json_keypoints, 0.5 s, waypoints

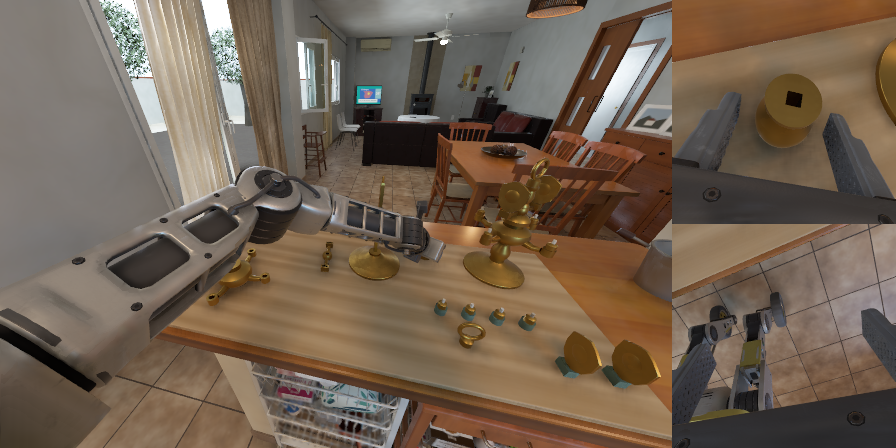R 340 -300 218, 0 0 -100, 0 -100 0, 110. L 680 -29 41, 71 -28 -64, -37 -93 0, 63. Base. Head 20 31. Camera 124 32 429, 80 30 -52, 35 -94 0
{"right": {"points": [340.1, -300.0, 337.9, 340.1, -235.0, 217.9, 340.1, -365.0, 217.9]}, "left": {"points": [594.5, 4.7, 118.4, 664.6, -67.8, 41.2, 695.3, 9.3, 41.3]}, "base": [0.0, 0.0, 0.000], "head": [0.357, 0.546]}

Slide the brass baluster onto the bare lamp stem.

{"right": {"points": [339.9, -300.3, 337.3, 339.9, -235.2, 217.4, 339.8, -365.2, 217.3]}, "left": {"points": [602.4, 0.2, 110.1, 672.6, -72.3, 33.1, 703.4, 4.7, 33.3]}}
